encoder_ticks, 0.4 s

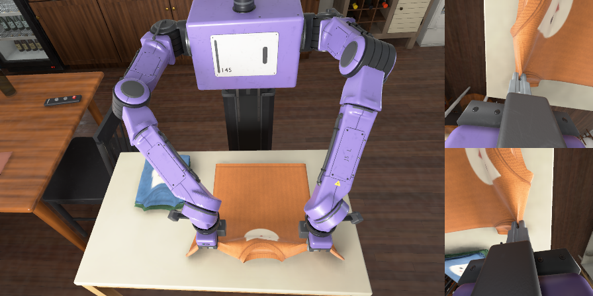R joints 91 14 65 61 -53 -82 -23, 604 -90 86, 0 1 -100, 100 1 0, 4. L joints 112 8 21 69 -15 -57 -51, 601 185 86, 0 0 -100, -100 -2 0, 4. Torso joints 758. Base. Camera 930 35 894, -64 -12 -76, -7 99 -9
3087,2209,2788,2745,1447,1120,1786,4,3323,2136,2291,2837,1874,1399,1463,4,758,0,0,2048

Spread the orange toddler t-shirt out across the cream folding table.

3091,2210,2787,2747,1450,1118,1787,1,3327,2137,2292,2838,1874,1395,1465,0,801,0,0,2048
